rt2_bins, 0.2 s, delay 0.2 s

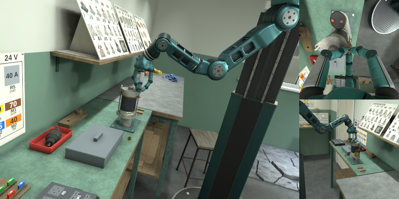R 383 -448 212, 2 -2 -100, 1 100 -2, 7, tips 0 -12 152, 11 6 151, -10 6 152. Base. Camera 1142 63 462, -82 -48 -31, -55 82 18

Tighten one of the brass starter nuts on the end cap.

0 128 128 129 129 126 43 235 128 131 126 126 126 125 131 126 125 128 128 128
